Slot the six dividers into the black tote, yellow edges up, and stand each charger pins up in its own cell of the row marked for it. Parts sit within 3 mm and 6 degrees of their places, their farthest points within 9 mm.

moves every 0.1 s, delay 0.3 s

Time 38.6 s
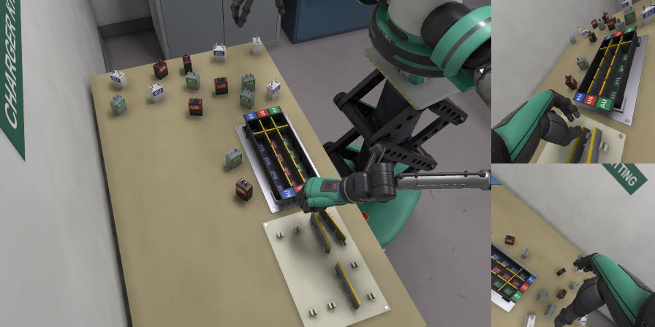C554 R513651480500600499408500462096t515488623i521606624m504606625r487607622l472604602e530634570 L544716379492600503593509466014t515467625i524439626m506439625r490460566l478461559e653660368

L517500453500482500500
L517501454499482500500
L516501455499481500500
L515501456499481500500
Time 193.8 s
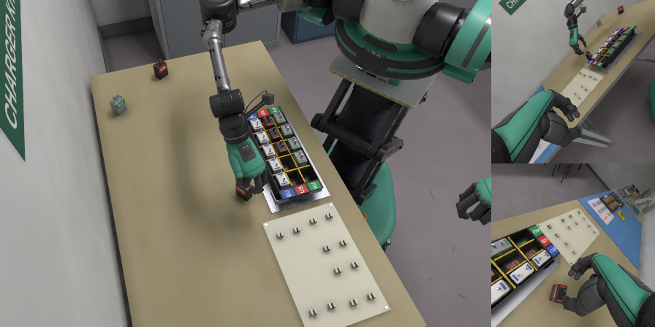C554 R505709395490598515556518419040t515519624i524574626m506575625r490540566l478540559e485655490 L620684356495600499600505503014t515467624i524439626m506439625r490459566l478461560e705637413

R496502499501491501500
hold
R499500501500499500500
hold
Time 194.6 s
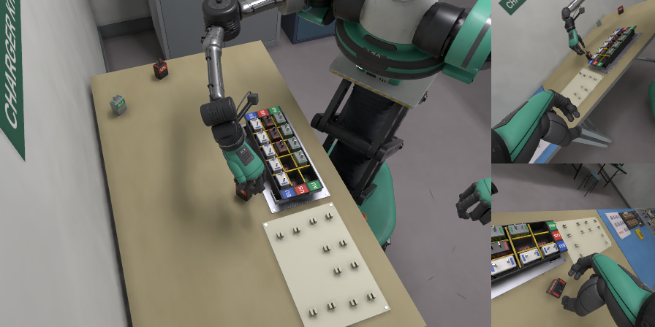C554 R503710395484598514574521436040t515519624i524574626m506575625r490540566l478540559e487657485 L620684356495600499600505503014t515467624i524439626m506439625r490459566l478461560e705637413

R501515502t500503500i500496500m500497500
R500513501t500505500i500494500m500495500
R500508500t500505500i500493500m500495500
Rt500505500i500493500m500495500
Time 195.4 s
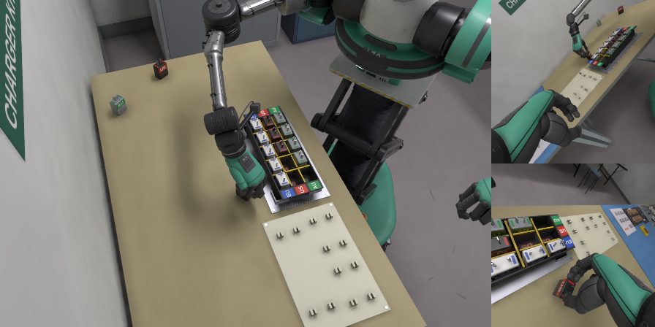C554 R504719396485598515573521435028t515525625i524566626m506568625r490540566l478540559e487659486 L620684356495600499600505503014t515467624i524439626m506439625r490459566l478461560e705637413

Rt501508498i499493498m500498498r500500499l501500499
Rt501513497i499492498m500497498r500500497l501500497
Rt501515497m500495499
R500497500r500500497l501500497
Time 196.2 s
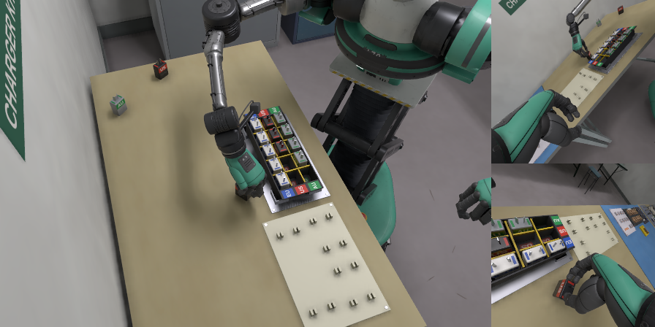C554 R504718396485598515573521435024t514526624i524564626m506566625r490540562l479540556e487659486 L620684356495600499600505503014t515467624i524439626m506439625r490459566l478461560e705637413

R528460517500516500500r500501497l500501498e493478517
R537469523500516500500e494482519
R542479526500516500500e495487518
R544490526501516499500r499501499l500501498e497491512
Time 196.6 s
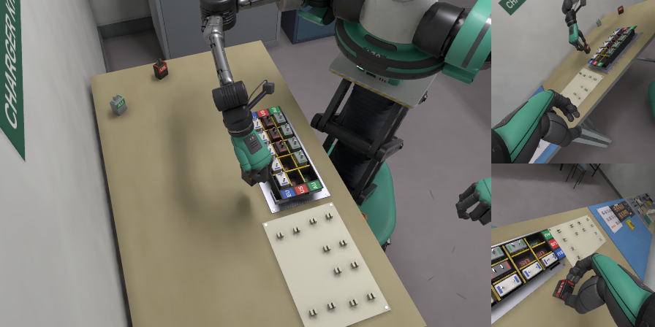C554 R509702399487598517560521423024t515526624i524564626m506565625r490540559l479540554e485653490 L620684356495600499600505503014t515467624i524439626m506439625r490459566l478461560e705637413

R537504522501516499500e499495506
R527513516501515499500
R515517509501512499500r500501499
R507516504501508499500
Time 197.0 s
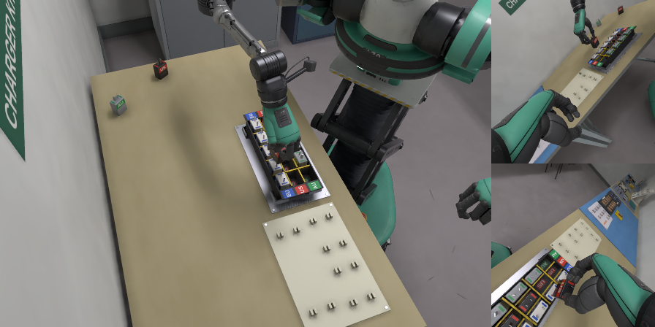C554 R527695410491598519541521411024t515526624i524564626m506565625r490541557l478541552e483647497 L620684356495600499600505503014t515467624i524439626m506439625r490459566l478461560e705637413

R502510502500504500500
hold
R500500500500500500500
hold
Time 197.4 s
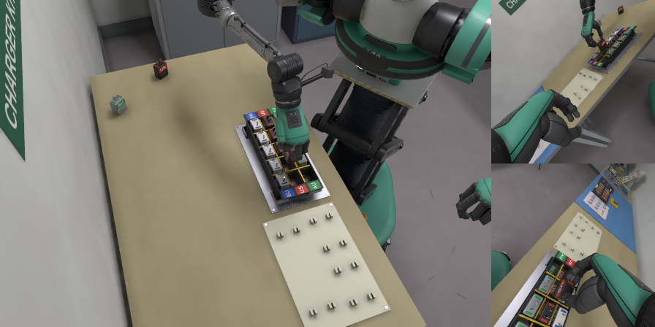C554 R533701413495598521527522406024t515526624i524564626m506565625r490542556l478541551e483647498 L620684356495600499600505503014t515467624i524439626m506439625r490459566l478461560e705637413

R500501500
R498506500500500499500
R497513500
R498519500499501499500
R500522500
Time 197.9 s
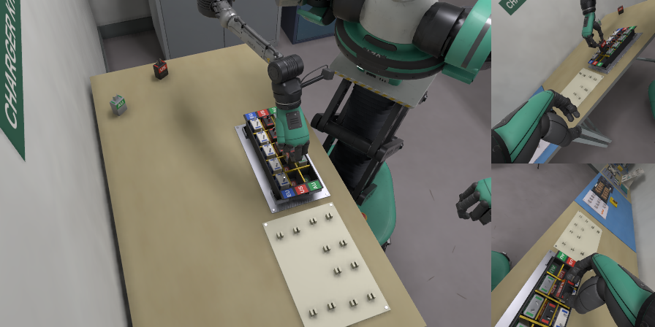C554 R533702414495598521526522406024t515526624i524564626m506565625r490542556l478541551e483648498 L620684356495600499600505503014t515467624i524439626m506439625r490459566l478461560e705637413

R500520500
R500518500
R500514501e500502500
R501510501t501510498i499494498m500497499r500501500
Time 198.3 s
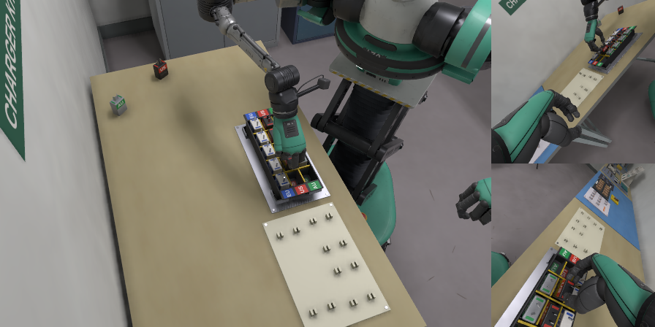C554 R532711413497598521525521406024t515526624i524564626m506565625r490542556l478541551e483651499 L620684356495600499600505503014t515467624i524439626m506439625r490459566l478461560e705637413

R501505500t500503500i500498500m500499500
R500504500t500499500i500501500m500501500r500499500
Rt500499500i500501500m500501500r500499500
Rt500499500i500502500m500502500
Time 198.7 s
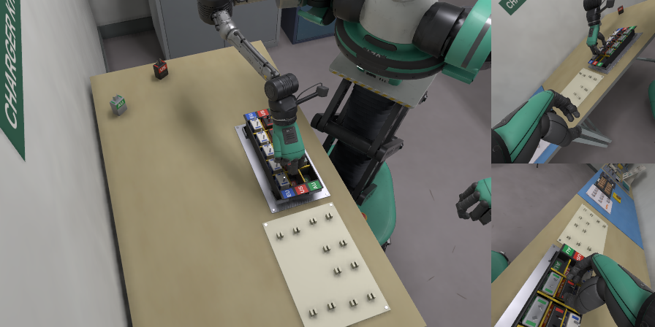C554 R532717413497598520525521405024t515525624i525564626m507565625r490542556l478542551e483653499 L620684356495600499600505503014t515467624i524439626m506439625r490459566l478461560e705637413

Rt500498500i500503500m500503500
Rt500495500i500507500m500506500r500500501l500499501
Rt500494499i499508499r500498503l501497503
Rt500497499i499505499r500499506l500498505
Rt500501500
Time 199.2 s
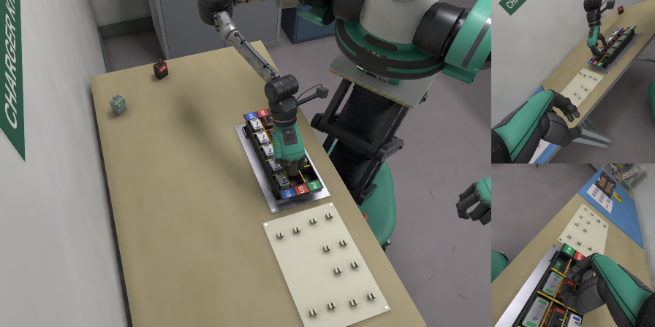C554 R532717413496598520525521405029t515523625i525566626m507568625r490542556l478541551e483654498 L620684356495600499600505503014t515467624i524439626m506439625r490459566l478461560e705637413

R500494500r500500503l500500502
R500485500r500500502l500501503
R496476502500504500500r500500502
R489470506499512500500r500500502l501500502
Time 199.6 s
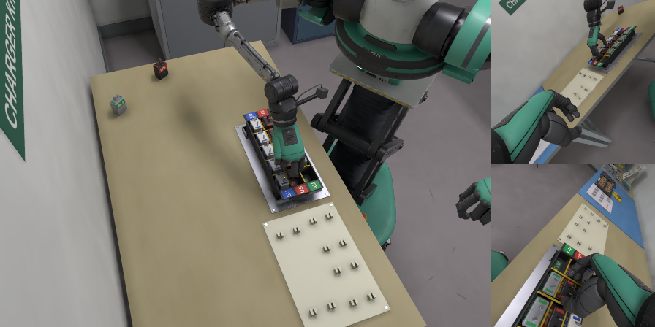C554 R532717413496598520525521405039t515519624i524573625m507573625r490540562l478539555e483654498 L620684356495600499600505503014t515467624i524439626m506439625r490459566l478461560e705637413

R480472510498517500500r500500502l501500501
R472479514499519500500r500500502l501500501
R468486516499519500500l500500501
R466492517499518500500e498495533
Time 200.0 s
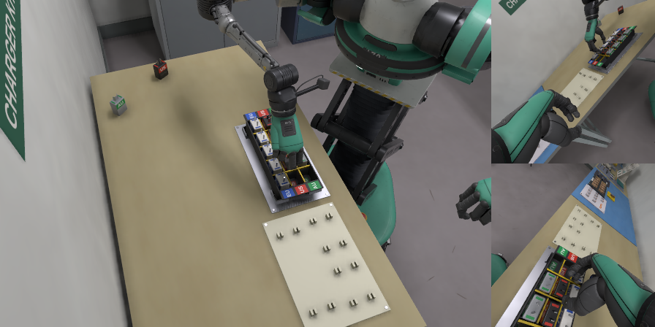C554 R531710414498598520521520404038t515520625i524573625m507573625r490540564l478540558e482650501 L620684356495600499600505503014t515467624i524439626m506439625r490459566l478461560e705637413

R465495518499518500500
R465498518499518501500
R465499518499519501500
R465501518499519501500
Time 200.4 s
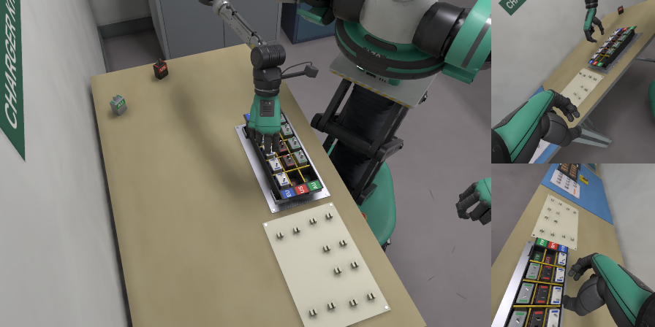C554 R519702420503598517493517402038t515520625i524573625m507573625r490540566l479540559e481648515 L620684356495600499600505503014t515467624i524439626m506439625r490459566l478461560e705637413

R465502518499518501500
R465502518499518501500
R465502518499518502500
R465502518499518502500
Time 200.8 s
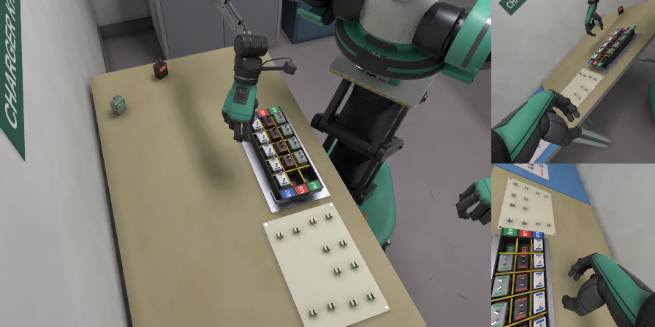C554 R502701429507599513463515408038t515520625i524573625m507573625r490540566l479539559e482649528 L620684356495600499600505503014t515467624i524439626m506439625r490459566l478461560e705637413

R465502518499519501500
R465502518499519501500
R465503518499518502500
R466503518499518502500
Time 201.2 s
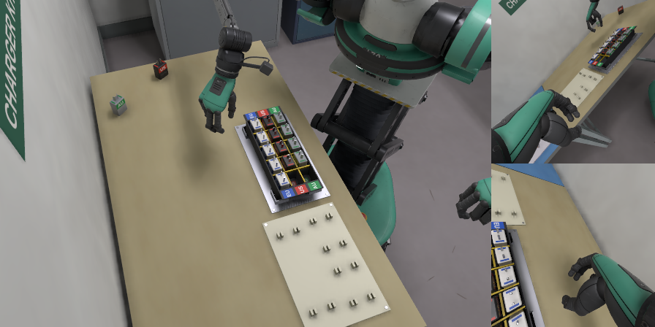C554 R487702437509599509439512422038t515520625i524573625m507573625r490540566l479539559e484650537 L620684356495600499600505503014t515467624i524439626m506439625r490459566l478461560e705637413

R466502517499518502500
R465502517500519502500
R465502518500519502500
R465502518500518502500
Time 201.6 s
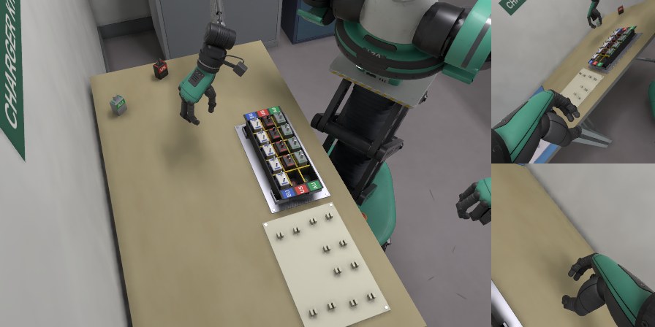C554 R472703445509599504419510442038t515520625i524573625m507573625r490540566l479539559e487651544 L620684356495600499600505503014t515467624i524439626m506439625r490459566l478461560e705637413

R465502518500518502500
R465502518500518502500
R466502518500519502500
R466502517500519503500e497497496
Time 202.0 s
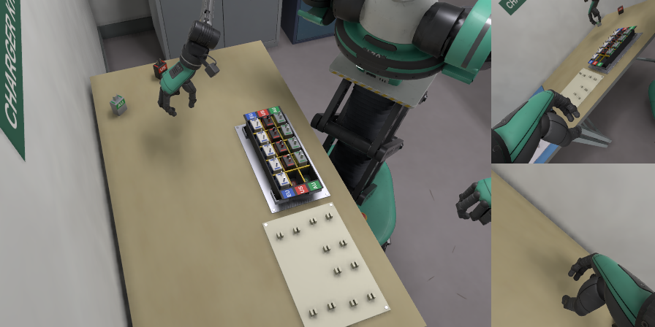C554 R456704452508600501406508466038t515520625i524573625m507573625r490540566l479539559e488651546 L620684356495600499600505503014t515467624i524439626m506439625r490459566l478461560e705637413

R465502517500518503500
R465502518501518502500
R466504518501519502500
R465503517500519503500
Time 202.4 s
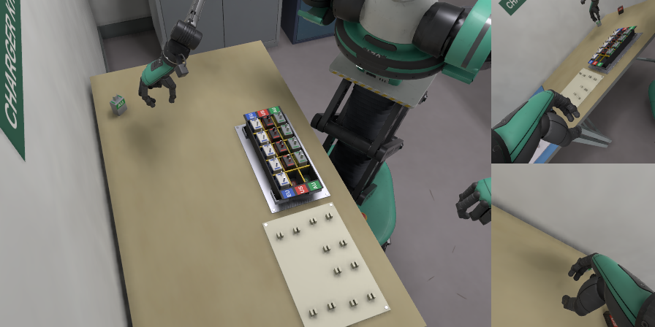C554 R441706460505600499400505494038t515520625i524573625m507573625r490540566l479539559e488651545 L620684356495600499600505503014t515467624i524439626m506439625r490459566l478461560e705637413

R465503517501518502500
R466503517501518502500
R468505517501519502500
R470506516501518502500
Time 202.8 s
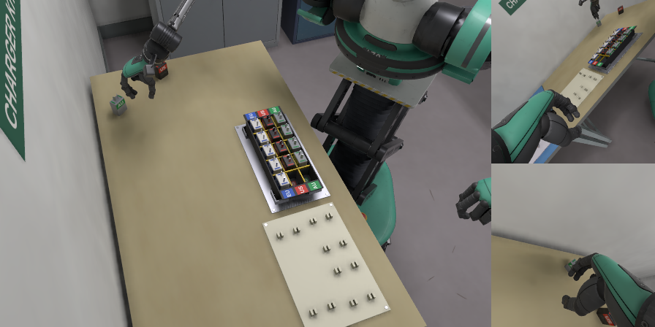C554 R428707467502600499402502518038t515520625i524573625m507573625r490540566l479539559e486651541 L620684356495600499600505503014t515467624i524439626m506439625r490459566l478461560e705637413

R474507512501515502500e494499479
R480508510501511502500
R488506506501506502500
hold
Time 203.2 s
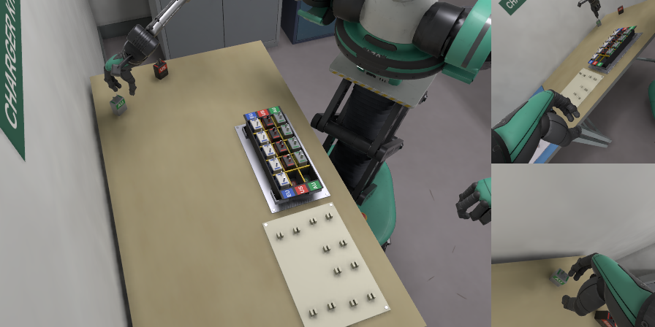C554 R412709475500600500412500548038t515520625i524573625m507573625r490540566l479539559e484652534 L620684356495600499600505503014t515467624i524439626m506439625r490459566l478461560e705637413

R499500500500501500500
hold
hold
R500501500
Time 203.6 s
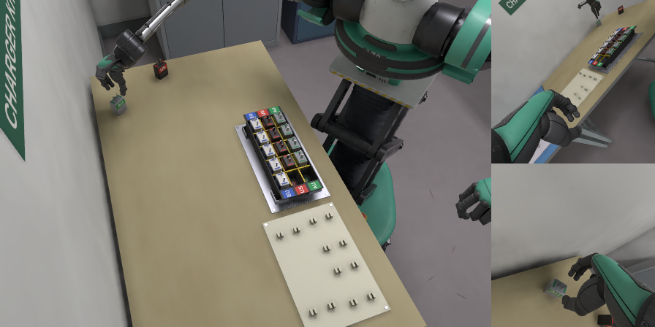C554 R406712478498600501418498557038t515520625i524573625m507573625r490540566l479539559e482652529 L620684356495600499600505503014t515467624i524439626m506439625r490459566l478461560e705637413

R498507497500498501500
R495513494500496501500
R496516496
R498517499t500503500i500498500m500497500
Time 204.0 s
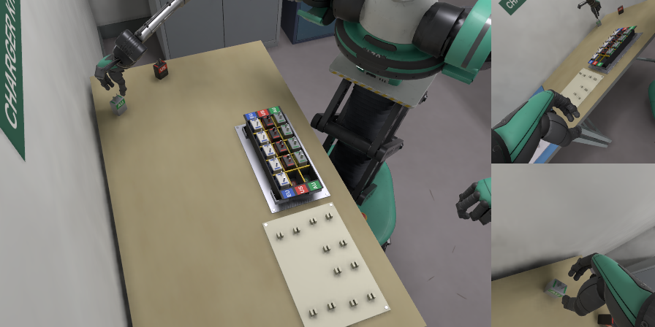C554 R406712478498600501418498557038t515520625i524573625m507573625r490540566l479539559e482652529 L620684356495600499600505503014t515467624i524439626m506439625r490459566l478461560e705637413

R500513500t500505500i500495500m500495500
R500507500t500505500m500495500
Rt500505500i500495500m500495500
Rt500505500i500495500m500495500
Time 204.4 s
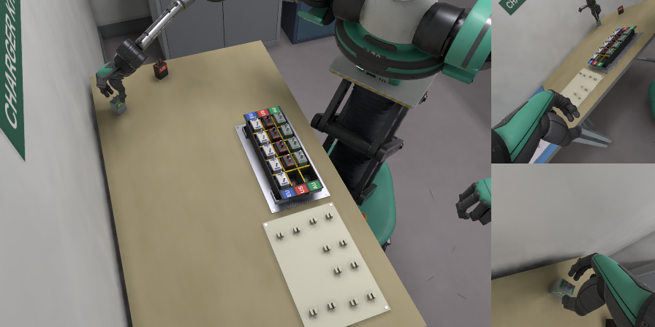C554 R404718476498600501416498554037t515521625i524573625m507572625r490540566l479539559e482654526 L620684356495600499600505503014t515467624i524439626m506439625r490459566l478461560e705637413

Rt500505500i500495500m500495500
Rt500499500i500495500m500499500
Rt500504499i500499500m500498499
Rt500509497i499498499m499496498r500500498l500500499
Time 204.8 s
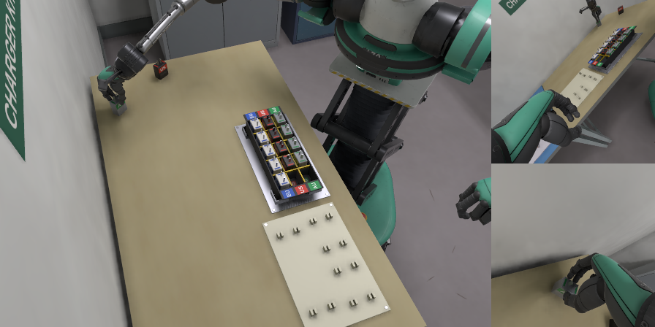C554 R404720476498600501416497554025t515527625i524567625m507566626r490540566l479539559e482655526 L620684356495600499600505503014t515467624i524439626m506439625r490459566l478461560e705637413

Rt501514497i499497499m499495498r500500497l501500497
R501500500t501513497i499495499m500494498
Ri499494498r500500497l501501497
R501498500r500500497
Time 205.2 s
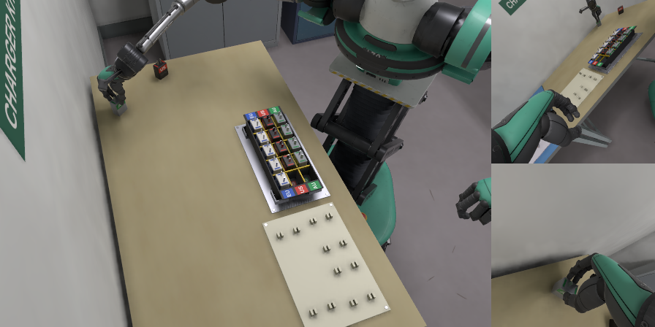C554 R404720476498600501416497554023t515527625i524565626m506565626r490540566l478539559e482655526 L620684356495600499600505503014t515467624i524439626m506439625r490459566l478461560e705637413

R504491498500499500500l500500498
R510483495499497500500r500500497l500500498
R524480489500495500500
R536482483500493500500i500495499r500501497l500501498
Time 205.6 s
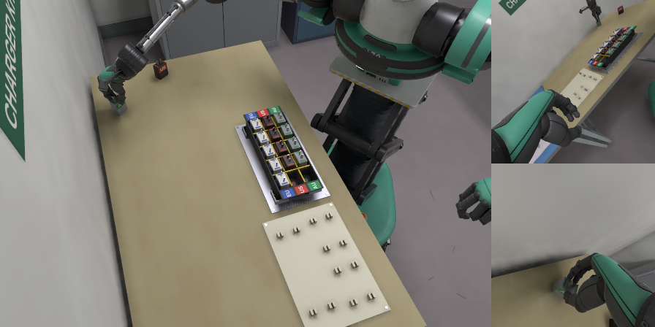C554 R404720476498600501416497554022t515528624i523565625m507565626r490540562l479540556e482655526 L620684356495600499600505503014t515467624i524439626m506439625r490459566l478461560e705637413

R544485478500492500500
R547488477500492499500
R547490477500492499500r499501499l500501498e501495504
R548492477500492499500e500495500
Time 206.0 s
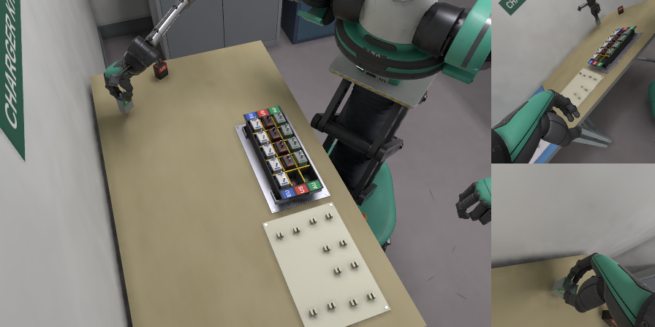C554 R414713471497600500413497548022t515528624i523565625m507565626r490540559l479541553e483653532 L620684356495600499600505503014t515467624i524439626m506439625r490459566l478461560e705637413

R549493477500492499500e499497497
R549493477500491499500r500501499
R548493476500491500500
R548493476500492500500
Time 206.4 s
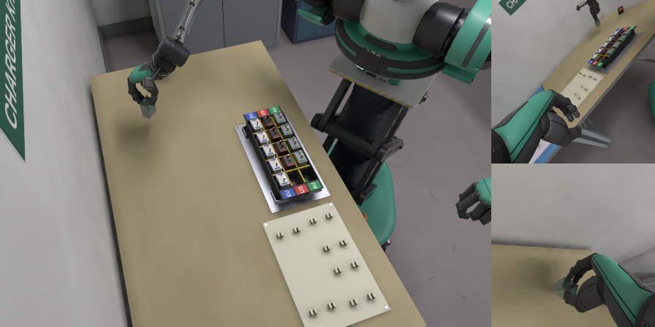C554 R431708463497600500408497539022t515528624i524565625m507565626r490541557l478542552e484651534 L620684356495600499600505503014t515467624i524439626m506439625r490459566l478461560e705637413

R548493476500492499500
R548493476500492499500
R548493477500492499500e497495477
R547493477500491499500e498494473
